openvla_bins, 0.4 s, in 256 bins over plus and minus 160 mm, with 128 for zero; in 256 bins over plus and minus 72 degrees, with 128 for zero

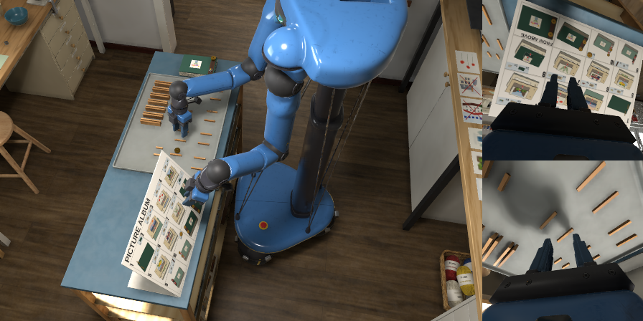R -256 -125 1802, -8 64 77, 73 56 -38, 40. L -181 132 1460, -50 44 75, -7 84 -54, 22. Base. Camera 1510, 1 -54 -84

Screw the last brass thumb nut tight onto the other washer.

122 158 109 139 104 86 109 128 128 128 128 128 128 60 128 128 128
